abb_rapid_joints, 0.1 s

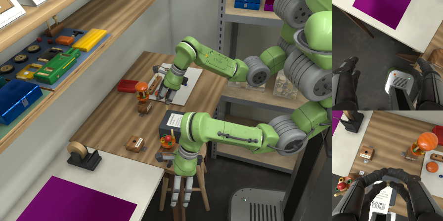R joints -23 -12 62 75 128 126 -121, 547 -38 177, 43 4 -90, 11 -99 1, 0, tips 18 -6 146, 18 7 146, -18 11 147, -18 -9 147. L joints 24 -41 84 77 133 133 -147, 431 343 151, 25 7 -97, 26 -96 0, 126, tips 18 74 147, 18 -74 147, -18 -74 147, -18 74 147. Torso joints 793. Base. Camera 304 907 979, 18 -73 -66, -98 -18 -7
T_ROB_R: MoveAbsJ [-22.6,-12.0,62.3,75.4,128.3,125.7,-121.3], vmax, fine, tool0;
T_ROB_R: g_MoveTo 0.0;
T_ROB_R: Set_thumb [18.4,-6.3,145.7];
T_ROB_R: Set_index [18.4,6.8,145.7];
T_ROB_R: Set_middle [-18.4,10.8,147.1];
T_ROB_R: Set_ring [-18.4,-8.9,147.1];
T_ROB_L: MoveAbsJ [23.9,-40.9,83.8,76.9,133.4,132.8,-146.7], vmax, fine, tool0;
T_ROB_L: g_MoveTo 126.1;
T_ROB_L: Set_thumb [18.4,74.0,146.6];
T_ROB_L: Set_index [18.4,-74.1,146.5];
T_ROB_L: Set_middle [-18.4,-74.1,146.5];
T_ROB_L: Set_ring [-18.4,74.1,146.5];
Set_torso [793.3];
Set_base [0.0,0.0,0.0];

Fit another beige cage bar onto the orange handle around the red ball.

T_ROB_R: MoveAbsJ [-27.8,-10.0,63.4,73.4,128.7,127.0,-124.2], vmax, fine, tool0;
T_ROB_R: Set_thumb [18.4,-3.4,144.2];
T_ROB_R: Set_index [18.4,3.9,144.3];
T_ROB_R: Set_middle [-18.4,3.7,144.3];
T_ROB_R: Set_ring [-18.4,-1.5,144.1];
T_ROB_L: MoveAbsJ [23.9,-40.8,83.8,76.9,133.4,132.8,-146.7], vmax, fine, tool0;
Set_base [0.1,0.0,0.0];
